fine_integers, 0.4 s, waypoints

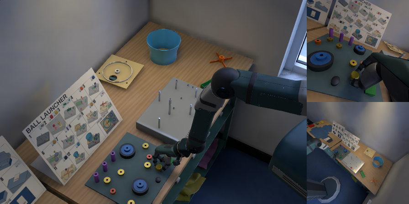R 531 274 869, -3 31 -95, 100 8 0, 11, tips 15 29 125, 15 66 125, 6 44 74. Base. Camera -129 884 2249, 51 -44 -74, -65 -76 0
53082,27440,86870,-19612,-21231,-3070,1113,1548,2855,12471,1532,6566,12545,615,4370,7399,0,0,0

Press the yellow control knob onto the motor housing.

53201,23355,90568,-20411,-20587,-3276,0,1670,4831,11809,1766,4534,11909,622,4381,6879,0,0,0
